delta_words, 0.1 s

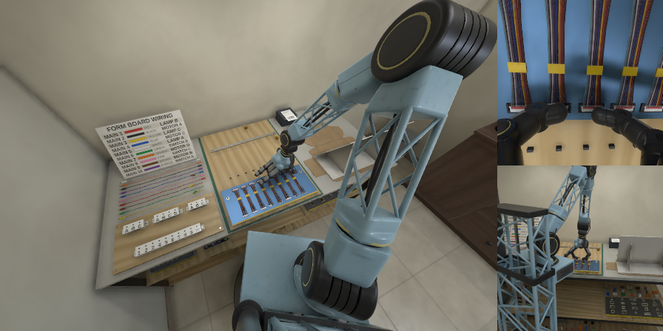R 168 791 521, -9 100 -3, -92 -9 -38, 29, tips 0 -28 162, 30 124 157, 0 24 160, -30 122 160. Base. Head 7 54. Camera 827, 0 81 59, 100 0 0

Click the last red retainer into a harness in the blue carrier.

R up 19 tipaway 0 open 2t500499500i500500500m500500499r500504496 B500500500
